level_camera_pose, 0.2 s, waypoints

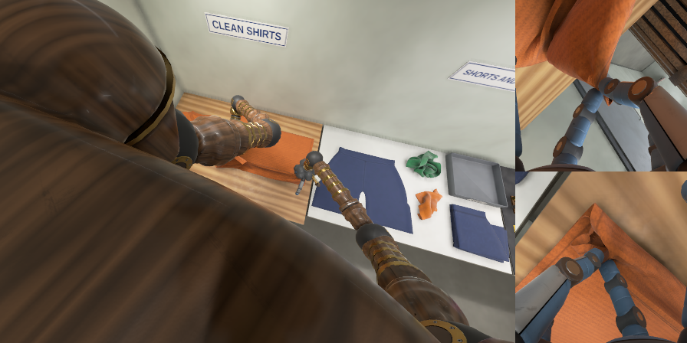R 279 1066 343, 0 100 0, -96 0 27, 0, tips 0 -9 182, 116 0 177, 0 9 182, -115 0 177. L -171 962 479, -21 64 -74, 96 0 -28, 0, tips 0 10 179, 129 0 171, 0 -10 181, -116 0 177. Base. Head 38 70. Camera 1937, 0 94 33, 100 0 0
R570766336500600500404500527000t500500500i500500500m500500500r500500500 L457741370479564426596500472000t500500500i500500500m500500500r500500500 B500500500 E500500

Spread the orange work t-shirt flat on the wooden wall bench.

R570767336t500532479m500459470 L458741371479564426596500472000t500476484i501500499m500537471
